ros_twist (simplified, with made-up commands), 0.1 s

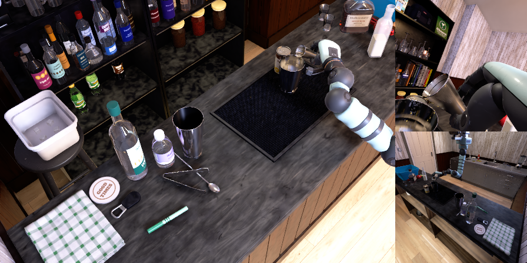R 567 -75 179, 61 -29 -74, 43 -66 62, 22, tips 14 26 124, 22 63 126, 5 62 125, -12 56 121, -30 57 109. Base. Camera 1 905 1088, 51 -38 -77, -67 -74 -8

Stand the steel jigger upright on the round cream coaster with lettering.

twist: {linear: {x: -0.047, y: 0.034, z: 0.015}, angular: {x: 0.62, y: -0.34, z: 0.01}}
gripper: {position: 0.007}
thumb: {thumb_x: 0.000, thumb_y: 0.000, thumb_z: 0.000}
index: {index_x: 0.000, index_y: 0.000, index_z: 0.000}
middle: {middle_x: 0.000, middle_y: 0.000, middle_z: 0.000}
ring: {ring_x: 0.000, ring_y: 0.000, ring_z: 0.000}
little: {little_x: 0.000, little_y: 0.000, little_z: 0.000}
cmd_vel: {linear: {x: 0.000, y: 0.000}, angular: {z: 0.00}}
